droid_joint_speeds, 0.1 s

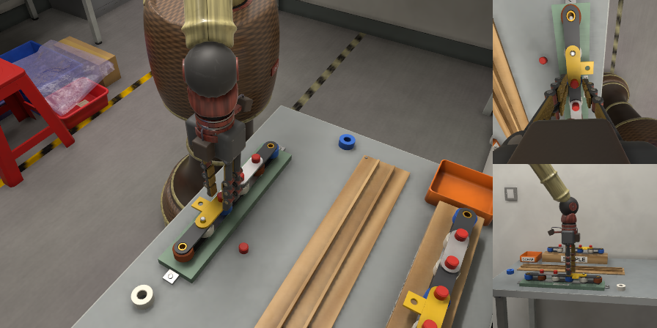R joints 66 28 30 84 0 37 35, 278 -554 858, 0 0 -100, -98 19 0, 33. Torso joints 235. Base. Camera 531 -1027 1481, -27 64 -72, 93 37 -1

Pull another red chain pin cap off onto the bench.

[-0.01, 0.00, 0.00, 0.00, 0.00, 0.00, 0.01, 0.94, 0.000, 0.000, 0.000, 0.00]
